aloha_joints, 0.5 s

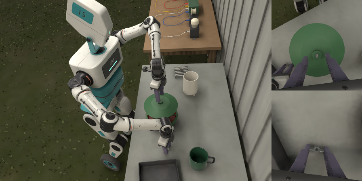R joints 83 29 -108 65 -86 68 -142, 566 -222 777, 0 0 -100, 4 100 0, 41. L joints 119 3 -115 81 124 -75 67, 456 -21 1005, 0 0 -100, 0 100 0, 52. Torso joints 360. Base. Camera 854 -876 2049, -39 59 -71, 90 42 -14
[2.084, 0.059, -1.999, 1.415, 2.159, -1.312, 1.166, 0.40, 1.453, 0.499, -1.882, 1.131, -1.505, 1.189, -2.471, 0.32, 0.360, 0.000, 0.000, 0.000]

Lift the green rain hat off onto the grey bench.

[2.050, 0.059, -2.016, 1.433, 2.128, -1.275, 1.181, 0.40, 1.450, 0.497, -1.882, 1.127, -1.505, 1.187, -2.475, 0.23, 0.360, 0.000, 0.000, 0.000]
